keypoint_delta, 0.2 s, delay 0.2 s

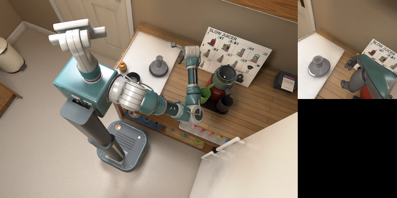R 196 1098 728, -24 97 -5, 36 14 92, 40, tips 15 20 124, 24 74 125, 6 74 125, -10 40 66, -21 39 60. Base. Camera 2151, 0 92 39, 100 0 0

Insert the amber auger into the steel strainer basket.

R392523524532506488502500505t500500500i500500500m500500500r500500499l500500500 B500500500
